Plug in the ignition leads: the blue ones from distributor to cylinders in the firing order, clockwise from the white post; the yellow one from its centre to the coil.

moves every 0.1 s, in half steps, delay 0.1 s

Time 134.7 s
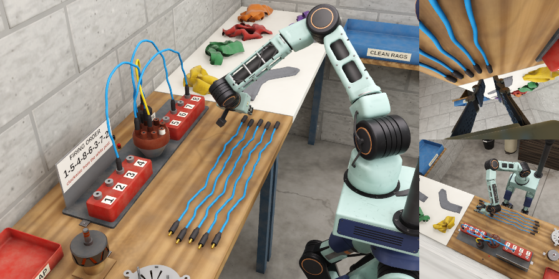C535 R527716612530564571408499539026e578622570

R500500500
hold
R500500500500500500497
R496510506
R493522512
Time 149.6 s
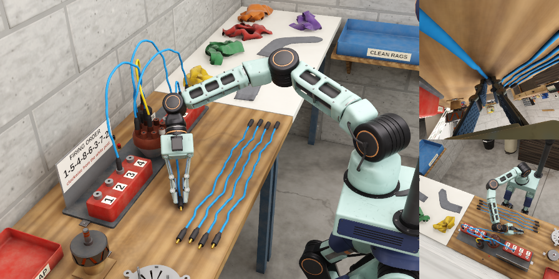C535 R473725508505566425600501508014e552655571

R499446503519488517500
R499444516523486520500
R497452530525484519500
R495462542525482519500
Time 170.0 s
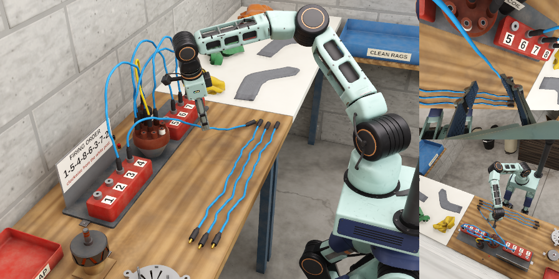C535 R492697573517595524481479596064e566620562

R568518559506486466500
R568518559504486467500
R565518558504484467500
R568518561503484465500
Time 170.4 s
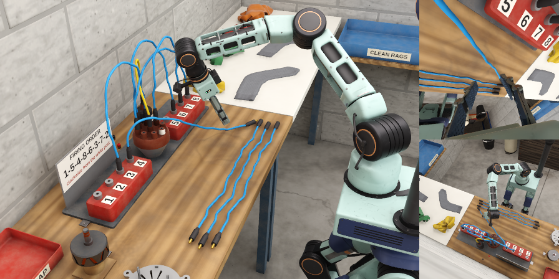C535 R508701588540587530464484592064e566624565

R568518559503486465500
R564518556504486467500
R557522551503486470500
R546526540503488474500
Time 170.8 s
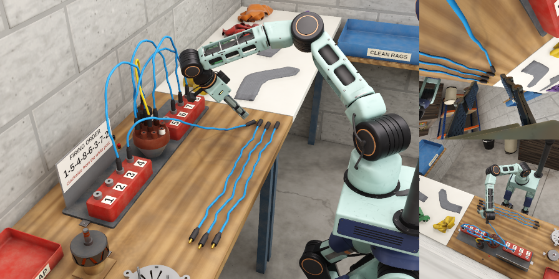C535 R521705599555575536453492588064e566627568

R531532528503490479500
R518528514502494486500
R507522506501496493500
R501514502501498497500
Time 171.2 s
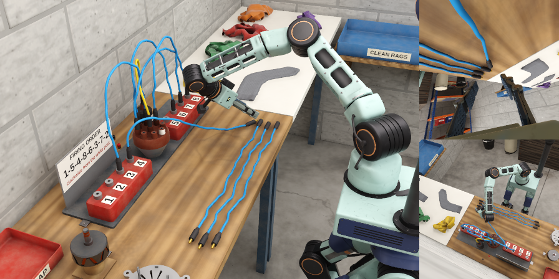C535 R529712605564565542446499584064e564632570

hold
hold
hold
R501512506500498500461
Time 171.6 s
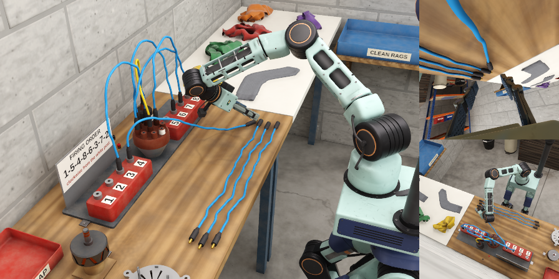C535 R529713606564564543445500584064e564633570

R501522515500496500500
R503526521500496500500
R504526518500496500500
R501526511
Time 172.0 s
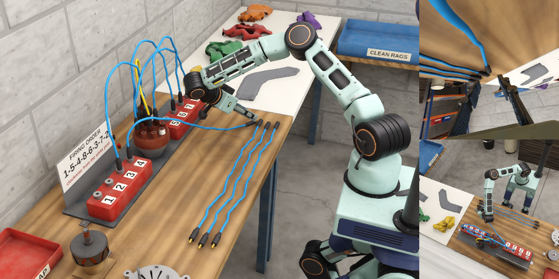C535 R529717609563564544443500582035e564636571

R499528503
R500530500
R500530500
R500522500
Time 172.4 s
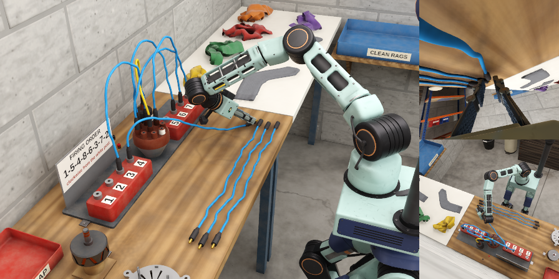C535 R529724610563564545442500582025e563639572

R500510500
hold
hold
R500504500498500501490
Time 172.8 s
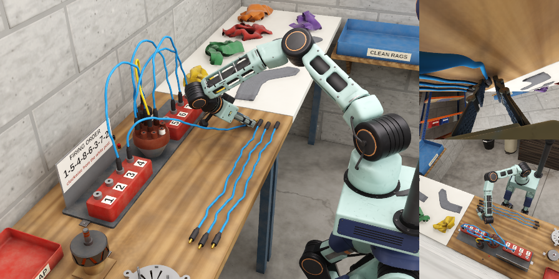C535 R529725610563564545442499582025e562640573

R500504500498500501490
R500504500500500500490
R502502499500500500485
hold
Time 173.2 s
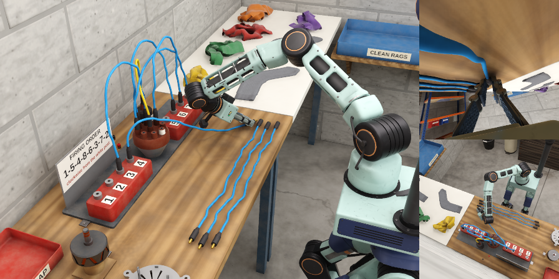C535 R529726610563564545442499582015e562640573

hold
hold
hold
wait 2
R500492500498502505500
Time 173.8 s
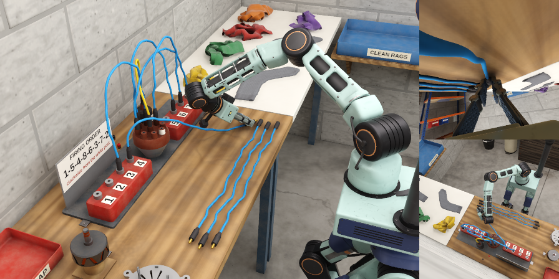C535 R529726610563564545442499582014e562640573

R499480498499504512500
R498458496498510519500
R492446493497514526500
R482446484497516530500
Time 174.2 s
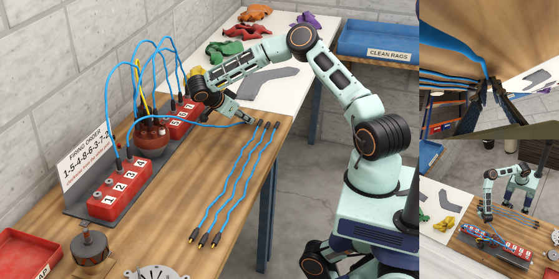C535 R529719609557571541447494584014e569633573

R468454473497516530500e530458488
R453464460496516533500
R445470453496516533500
R442474452496516533500
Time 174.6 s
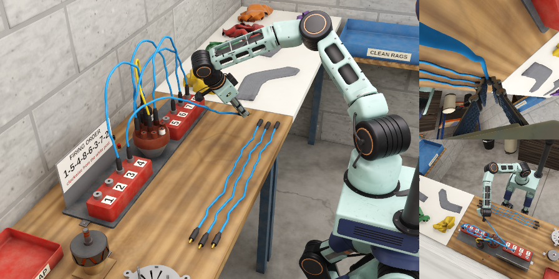C535 R522711604545583534458486590014e574626571

R439476451496516533500
R439476449497516535500
R441476450496516533500
R441476450496516533500
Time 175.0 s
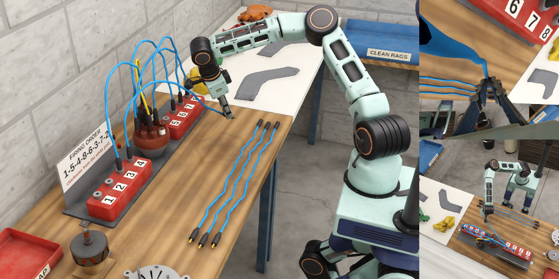C535 R507704592523593527476479595014e577621569

R439476451496516533500
R439474449497516535500
R441476450497514535500
R441476450497516535500
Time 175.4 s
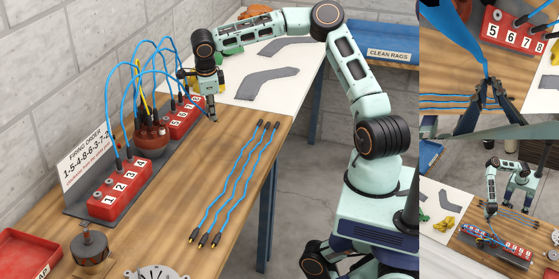C535 R496700582505597523491477597014e578618567

R440474453496516533500
R439474451496514533500
R441476450496514533500
R441474450497516535500
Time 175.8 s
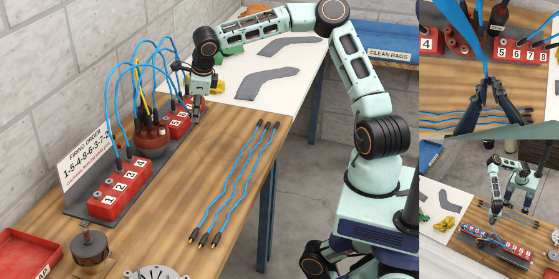C535 R481693570480596522510480597014e581613564

R440474453497516535500
R439474451497514535500
R440476453496514533500
R438478463495514531500
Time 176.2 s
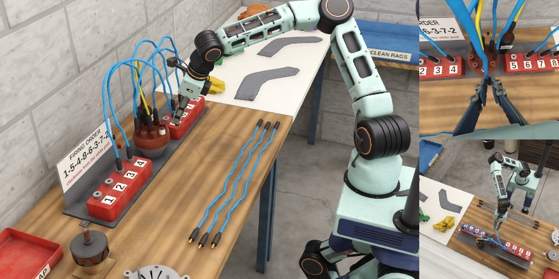C535 R467688559459588523526487596014e580609559

R433482474497514530500
R430494493497512526500
R434502509498508519500
R449512518499504512500
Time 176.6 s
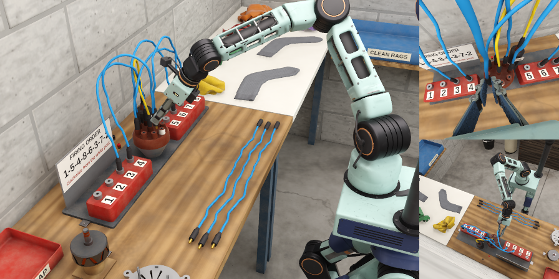C535 R455685555445580526536495593014e576608556

R465516514499502507500
R482514509500502504500
R495510503
hold
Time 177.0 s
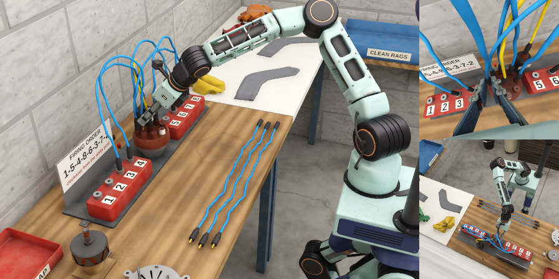C535 R446688558441577526539498592014e570612558

hold
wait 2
R501504502
R502506504
R503508501
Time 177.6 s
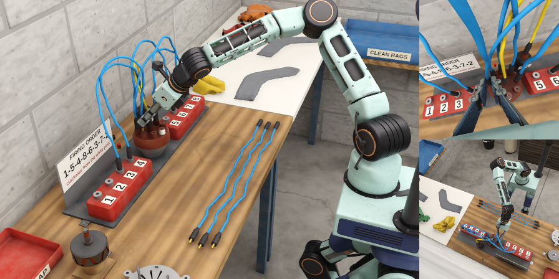C535 R446689558441576526539498592014e570613558

R502510499
R500512500
R500516500
R500522500499500498500
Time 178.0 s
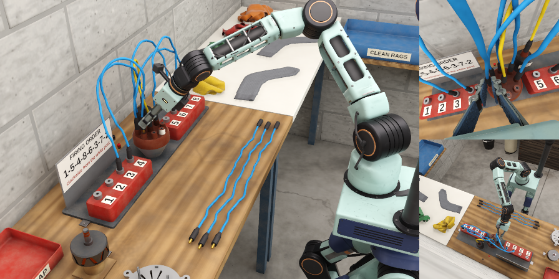C535 R446691558441576526539498592014e570613558

R502528499498500496500
R502538499498500492500
R502544499498500490500
R504554500495500489500
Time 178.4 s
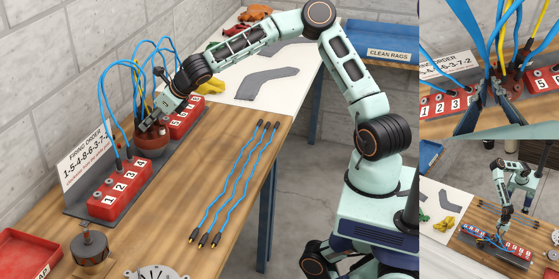C535 R446693558441576527539498592014e569614558

R504562500492500488500
R504562500
R503554501
R503542501495502489500
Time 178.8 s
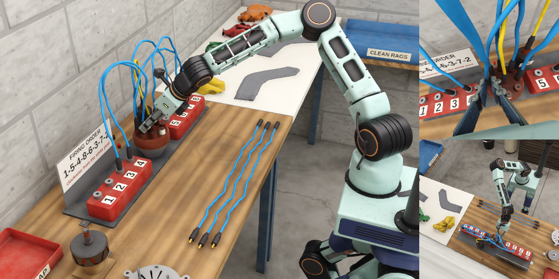C535 R447694558441576526538498592014e568615559

R501528502497502493500
R501514502498502496500
R498500501500502500500
R498498501
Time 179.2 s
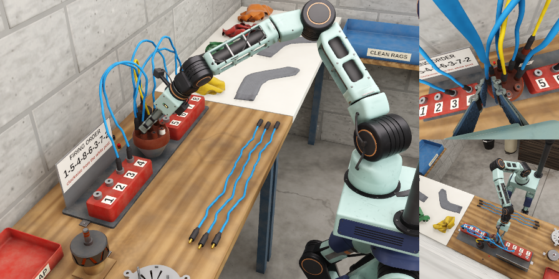C535 R447694558441576527539498592014e569614558

R498498501500500500500
hold
hold
R498498501500500500510
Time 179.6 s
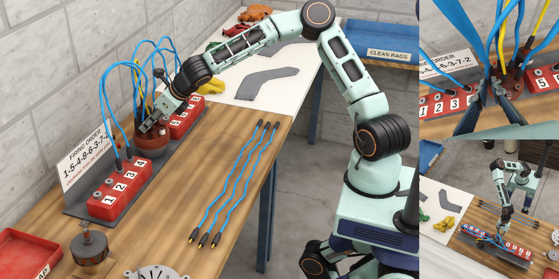C535 R447694558441576527539498592014e569614558

R498498501500500500509
hold
hold
R508500498
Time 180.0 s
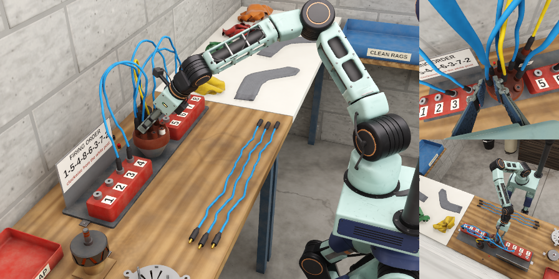C535 R446694558441576527539498592023e569614558

R521496492497502499500
R534492484495506498500
R546492476489508496500
R546496467483512492500
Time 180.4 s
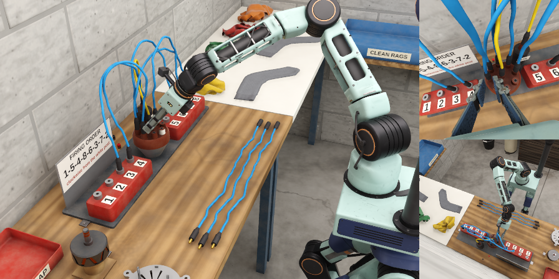C535 R453692555443578525542502591023e574610557

R539500462478516491500
R528506456475520490500
R520508458473520489500
R515510457472520487500
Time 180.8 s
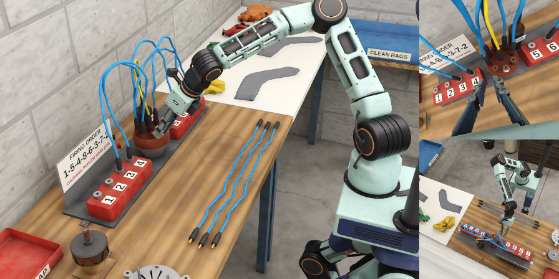C535 R460693546452586517555514582023e575609557

R516510459472522487500
R516510455473520489500
R515508457473520489500
R515510457473522489500
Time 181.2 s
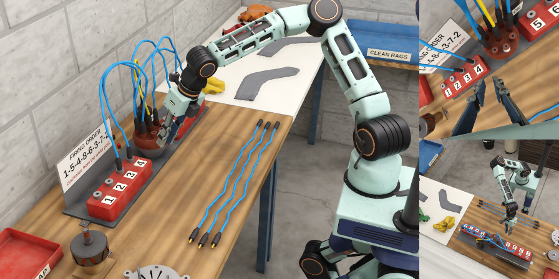C535 R463695537460591507567524571023e572611558

R515510457473522489500
R517510457473520489500
R515508457473520489500
R514508456473520489503
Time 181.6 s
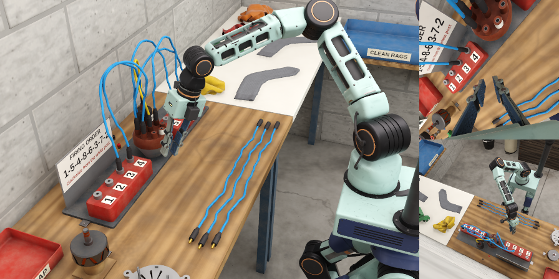C535 R466697528468595493579530553023e570614559

R514508456473522489503e495520518
R517508457473522489503e498522519
R517510457471520489500e499518516
R515512453471520489500e500516513
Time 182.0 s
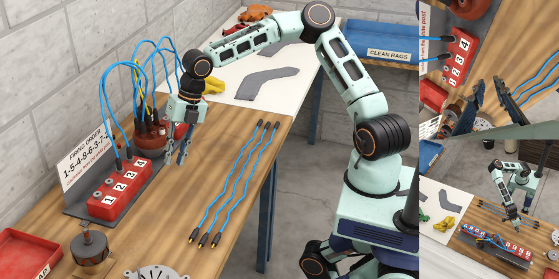C535 R470699517474594476590532530026e569618563

R518514449473520489500e500518513
R518516449473520489500
R520516449473522489500
R519516447473522489500
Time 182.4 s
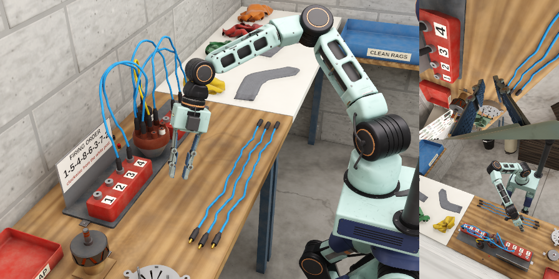C535 R473702507477590463595529511026e569621565

R519514447471520489500
R517514448471520489500
R519516447473520489500
R519516447473520489500
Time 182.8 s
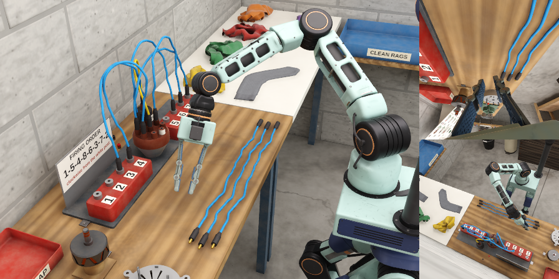C535 R478705495476582448597521490026e570625568

R518516449473522489500
R517516452473522489500
R516518455473520490500
R513524463479516492500
